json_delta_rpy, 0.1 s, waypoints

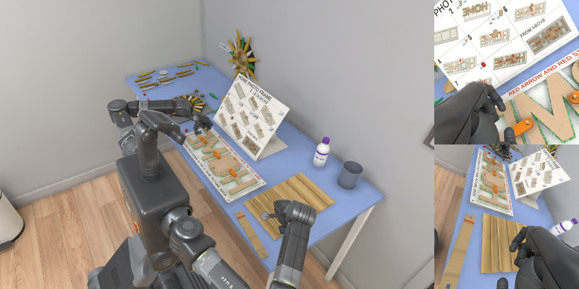R 365 -280 156, 0 0 -100, 45 89 0, 29, tips 16 17 107, 16 77 107, 6 44 74, -10 40 66, -22 40 59. L 424 402 83, 0 -6 -100, -100 -6 1, 17, tips 17 -25 106, 17 -69 108, 6 -44 74, -10 -40 66, -22 -39 59. Base. Camera -142 -688 1068, 39 65 -66, 86 -51 0

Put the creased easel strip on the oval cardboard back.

{"right": {"position": {"x": -4.2, "y": 1.1, "z": -5.5}, "rotation": {"roll": 0.0, "pitch": 0.0, "yaw": 9.2}, "thumb": {"thumb_x": -0.7, "thumb_y": 0.3, "thumb_z": 0.6}, "index": {"index_x": 0.0, "index_y": 0.1, "index_z": -0.1}, "middle": {"middle_x": 0.0, "middle_y": 0.1, "middle_z": -0.1}, "ring": {"ring_x": 0.0, "ring_y": 0.0, "ring_z": 0.1}, "little": {"little_x": 0.2, "little_y": 0.0, "little_z": -0.2}}, "left": {"position": {"x": 0.5, "y": -0.2, "z": -0.6}, "rotation": {"roll": 0.4, "pitch": -0.1, "yaw": -0.4}, "thumb": {"thumb_x": -0.1, "thumb_y": 0.0, "thumb_z": 0.0}, "index": {"index_x": -0.1, "index_y": 0.0, "index_z": -0.1}, "middle": {"middle_x": 0.0, "middle_y": -0.2, "middle_z": 0.1}, "ring": {"ring_x": -0.1, "ring_y": -0.9, "ring_z": -0.2}, "little": {"little_x": 0.8, "little_y": -0.1, "little_z": -1.1}}, "base": {"forward": 0.6, "left": 0.6, "turn_left": 0.0}}
